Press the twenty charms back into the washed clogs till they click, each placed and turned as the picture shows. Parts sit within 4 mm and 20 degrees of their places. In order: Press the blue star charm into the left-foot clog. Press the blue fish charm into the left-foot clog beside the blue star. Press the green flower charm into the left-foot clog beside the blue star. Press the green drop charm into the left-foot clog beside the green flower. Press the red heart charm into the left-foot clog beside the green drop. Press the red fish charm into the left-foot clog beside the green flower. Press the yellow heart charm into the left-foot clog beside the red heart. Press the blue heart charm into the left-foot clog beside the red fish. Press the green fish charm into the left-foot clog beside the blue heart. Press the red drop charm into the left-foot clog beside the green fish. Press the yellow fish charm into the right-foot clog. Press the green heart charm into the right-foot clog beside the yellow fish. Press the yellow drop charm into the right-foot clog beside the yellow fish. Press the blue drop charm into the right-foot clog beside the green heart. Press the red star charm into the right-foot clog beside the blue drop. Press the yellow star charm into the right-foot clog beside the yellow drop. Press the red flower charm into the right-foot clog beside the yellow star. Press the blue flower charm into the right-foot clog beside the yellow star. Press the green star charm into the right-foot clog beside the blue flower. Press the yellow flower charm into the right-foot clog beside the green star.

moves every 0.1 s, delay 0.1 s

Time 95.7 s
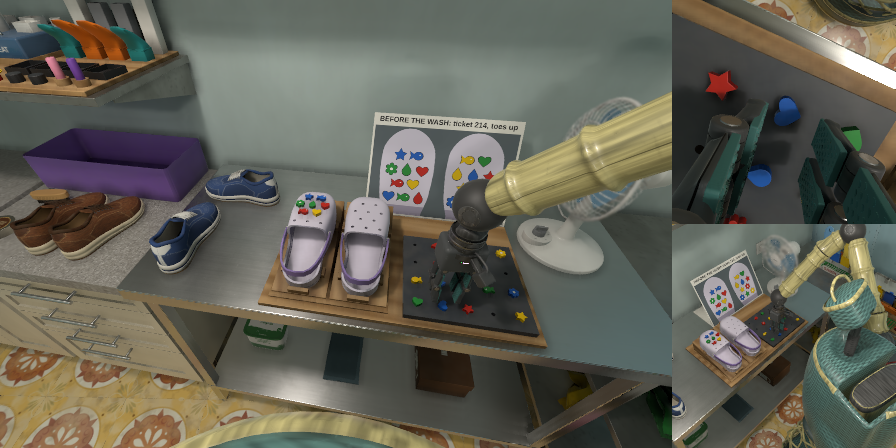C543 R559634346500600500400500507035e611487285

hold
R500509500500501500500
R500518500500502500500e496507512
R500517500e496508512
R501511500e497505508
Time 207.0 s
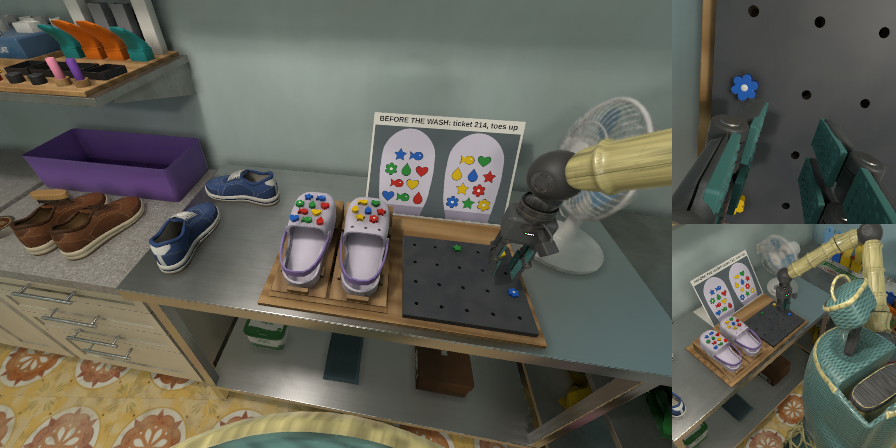C543 R596629357500600500405499533035e636498272

R521514491500501499500e510507493
R510507495e504503497
R502502498
hold
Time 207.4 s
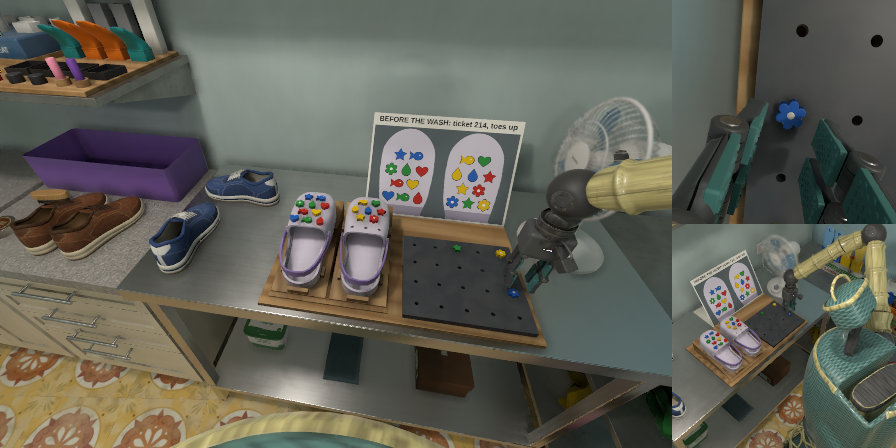C543 R604634353500600500406500534035e641501268

R499499501
hold
hold
R499500501
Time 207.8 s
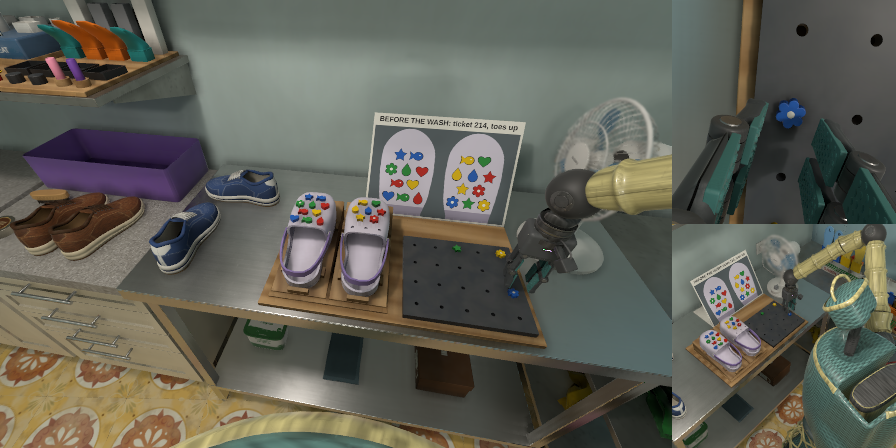C543 R604634354500600500406500534035e641501268

hold
hold
R500499500
R500499500
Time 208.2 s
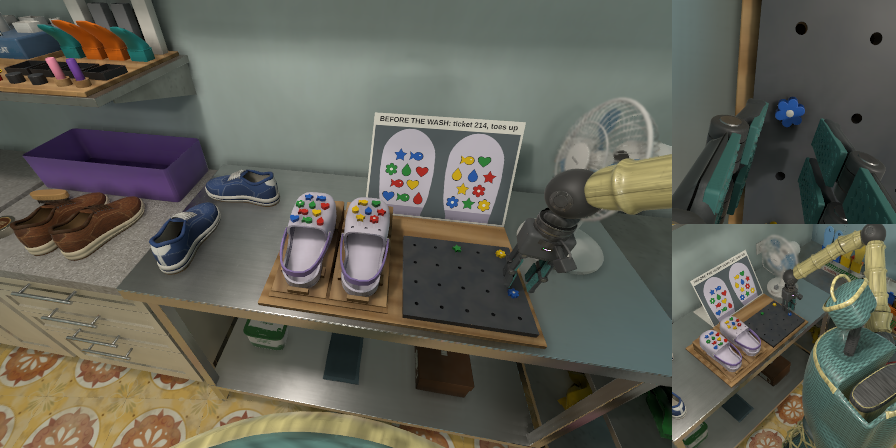C543 R604634354500600500406500534035e641501268

hold
R500505500
R500514500500501501500
R500518500
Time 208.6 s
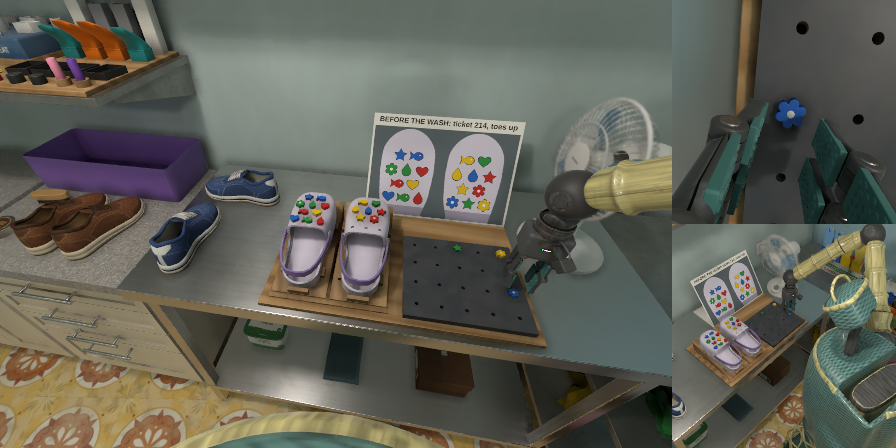C543 R604637354500600500406500535035e642502270

R500514500
R500508500
hold
hold
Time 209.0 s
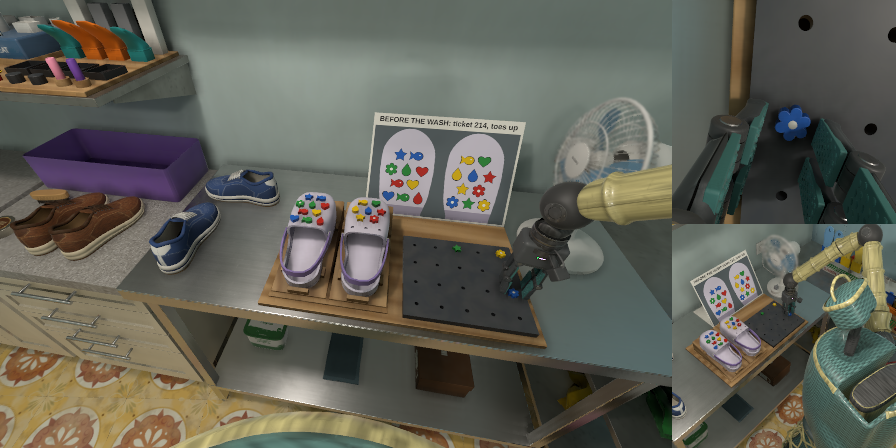C543 R604641354499600500406499535035e641504272

hold
R499500500500500500482
hold
hold
R500499500500500500494
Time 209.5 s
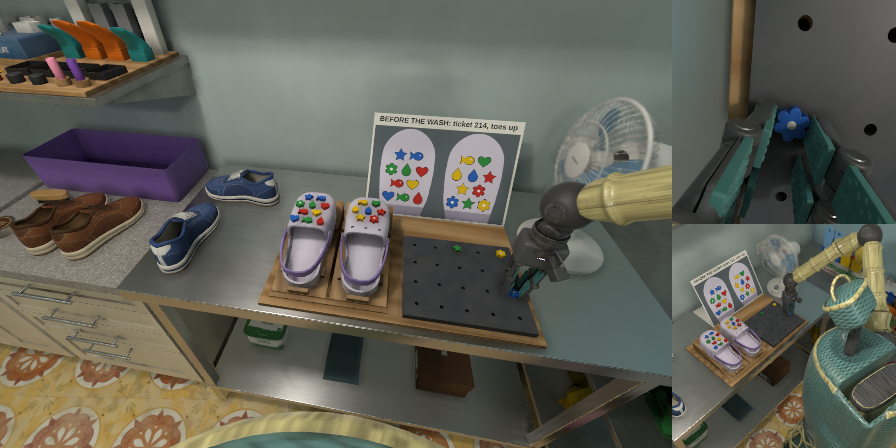C543 R604641354499600500406499535021e641504272

R500493500
R500481500499500499500e500493491
R492471502e497489490
R479467506500499500500
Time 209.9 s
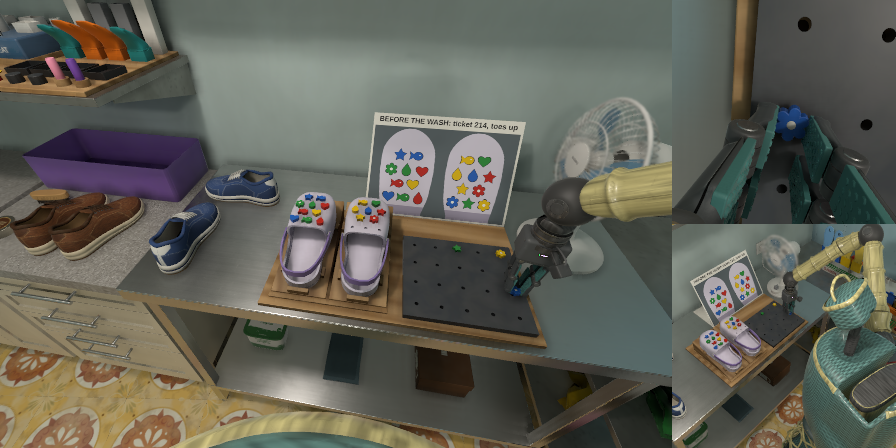C543 R604636354500600500406500535021e641501269

R466467512500497500500
R456470515500497500500e477485513
R450473517500497500500e475487517
R449476516500497500500e472489519
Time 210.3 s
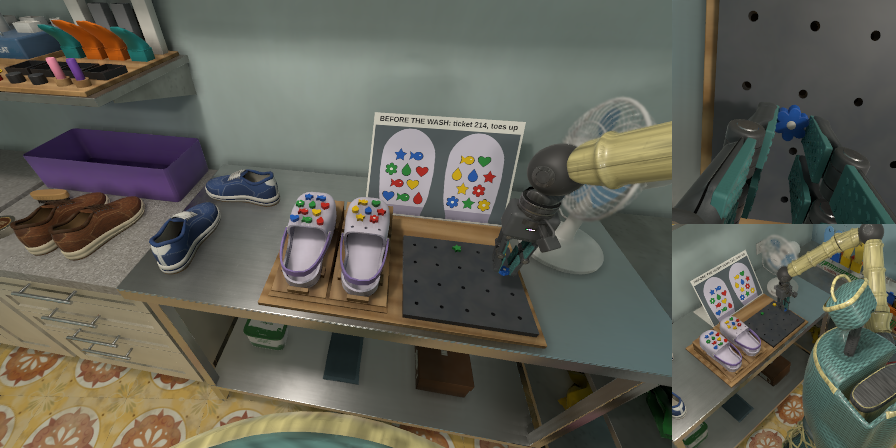C543 R588622359500600500405500531021e631494273

R448479517500497501500e471491521
R446481518500497501500e470493523
R444484519500497501500e468494525
R444486519500497500500e467496524
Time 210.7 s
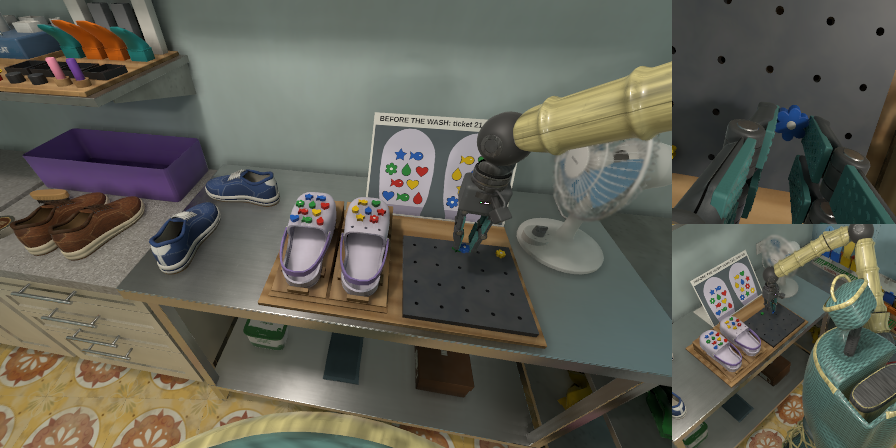C543 R568614366500600500404500527021e621491281

R444487518500497500500e466498524
R445488518501497501500e466499523
R445490518501497501500e465500524
R444493518e463503525
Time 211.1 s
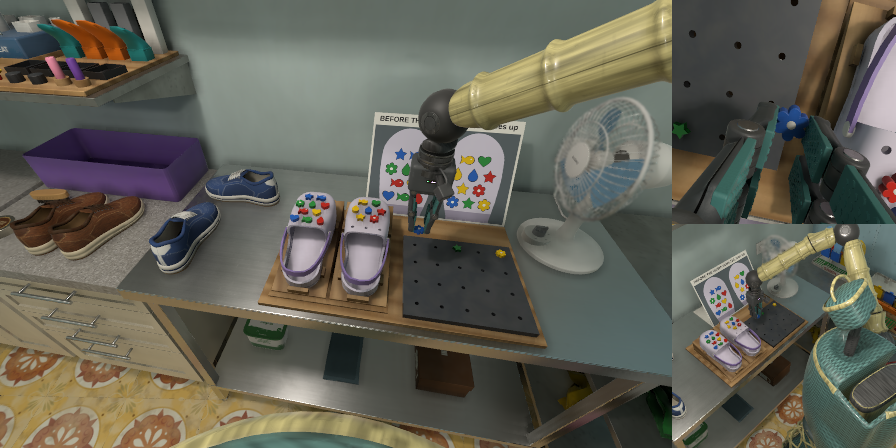C543 R541607375500600500403500522021e601489294

R446495518500498500500e463505524
R450497516500497500500e466506521
R459498513501497501500e472506517
R470500510e479505512
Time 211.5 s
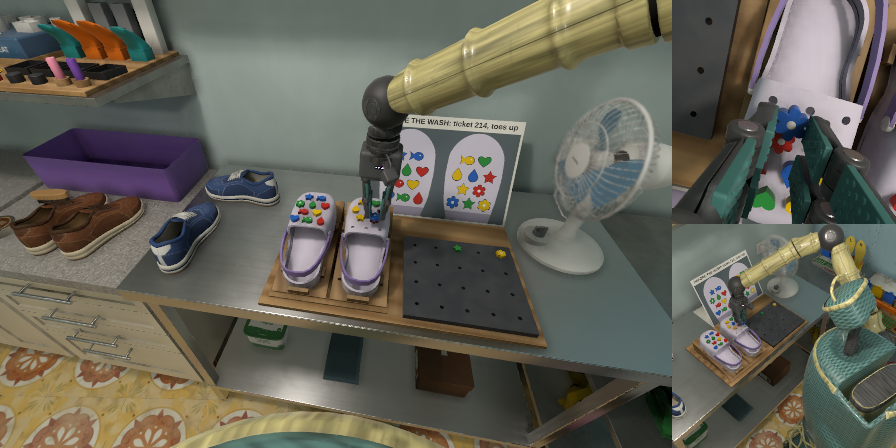C543 R521605382501600499402501519021e589491302

R481500506e487504508
hold
hold
hold
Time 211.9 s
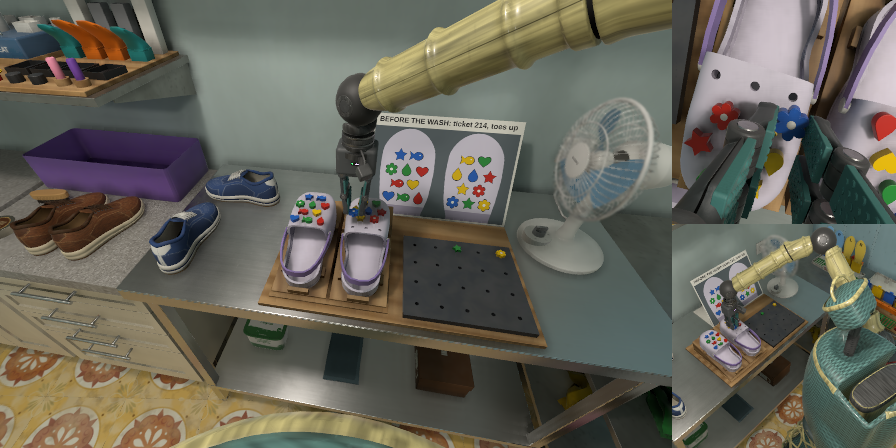C543 R511605385500600500402500518021e583493306

hold
hold
R498504497
R498509494
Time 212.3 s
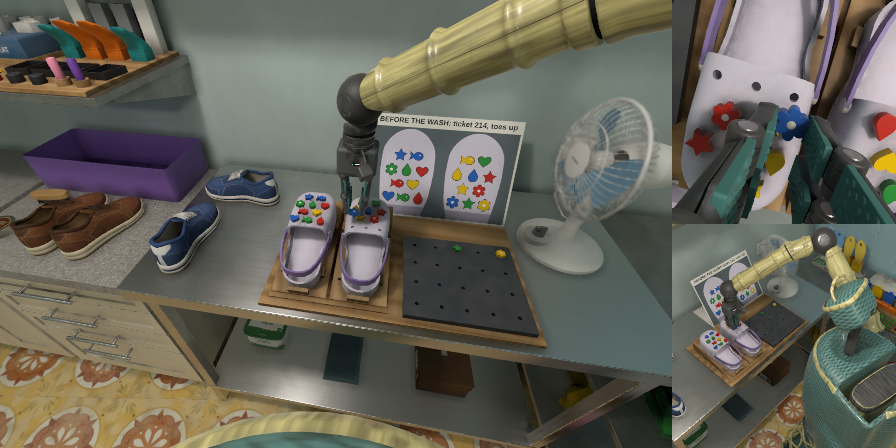C543 R512605385500600500402500518021e583493306

R500511495
R500511498
R500510499
R500507499
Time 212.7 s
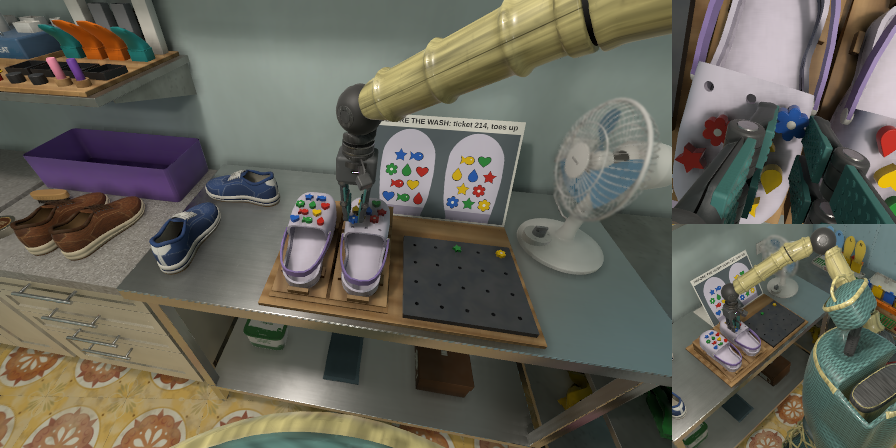C543 R511610383500600500402500518021e582493307

R499503499
R499501500
hold
hold
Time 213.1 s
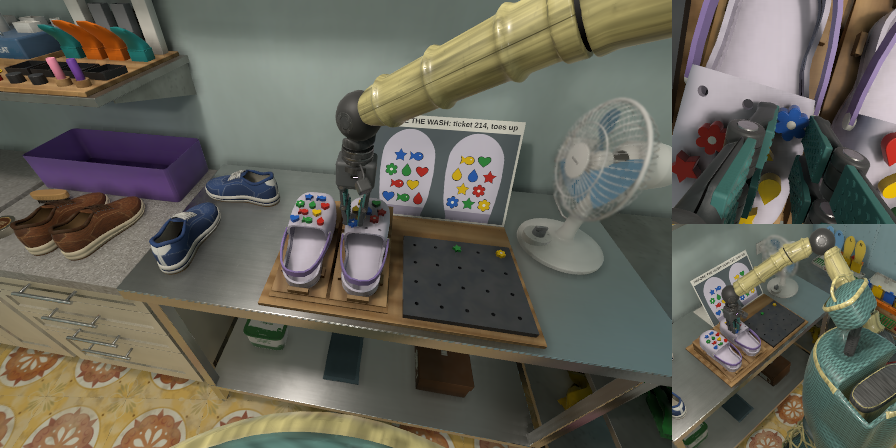C543 R511612383500600500402500518021e582494307

R500500501500500500514
hold
hold
hold
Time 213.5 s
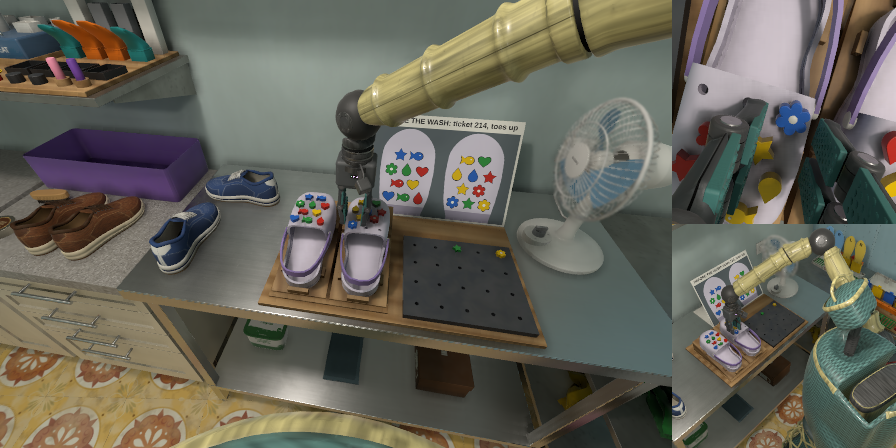C543 R511612383500600500402500518035e582494307

R499500500501500500500
R500497502506500499500
R500494503510500498500
R500494502508500498500
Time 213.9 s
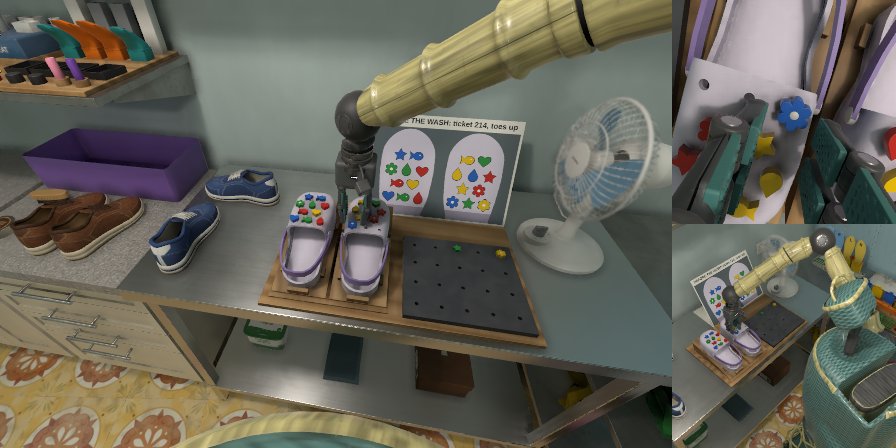C543 R511611384501600506402500518035e580492306

hold
hold
hold
hold
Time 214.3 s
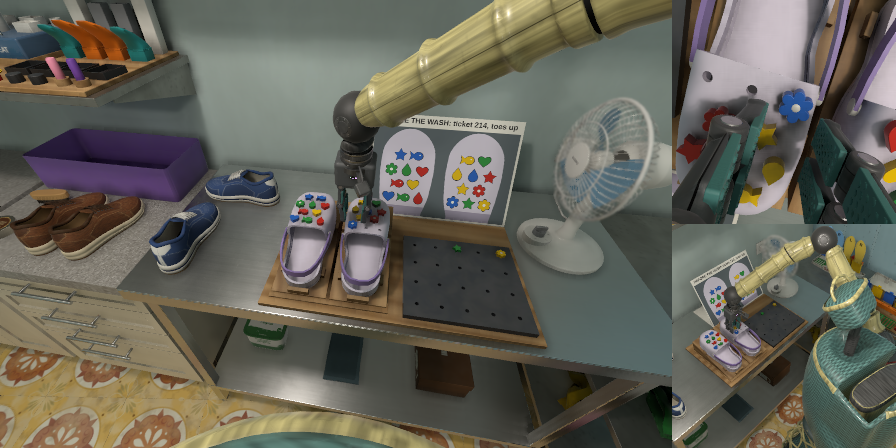C543 R511610384502599511402500518035e578488303

hold
R499500499
hold
hold
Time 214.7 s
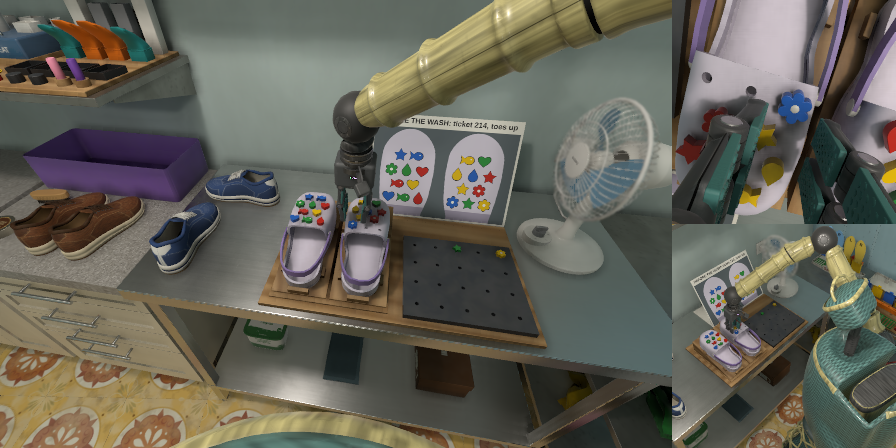C543 R511610384502599511402500518035e578488303

hold
R500500500500500500465
R500500500
Re504503501
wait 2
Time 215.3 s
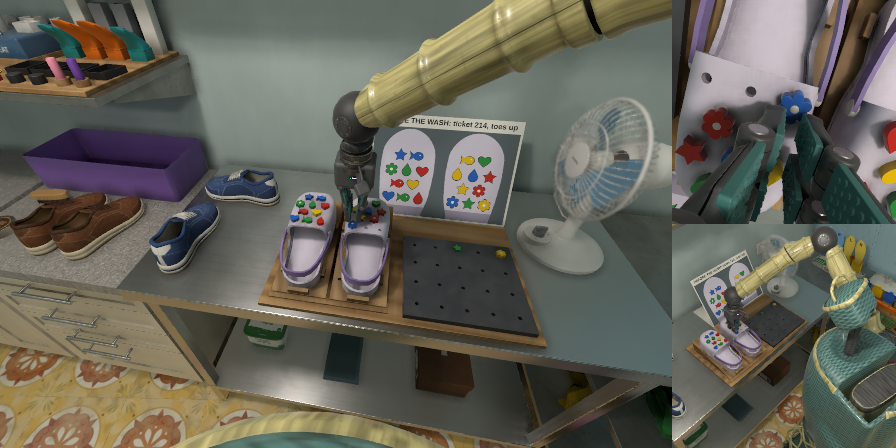C543 R511610384502599511402500518000e578489303

hold
R499503500
R499509500
R500513500
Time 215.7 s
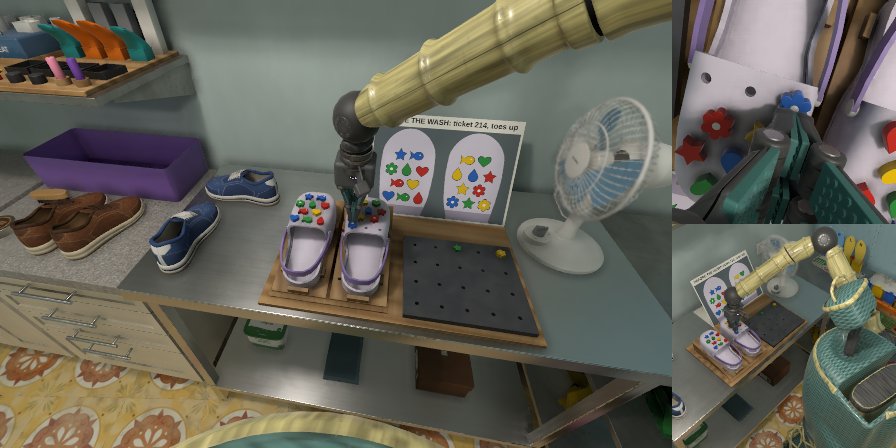C543 R511611384502599511402500518000e578489304

R500515500
R500509499
R500496499
R500489499
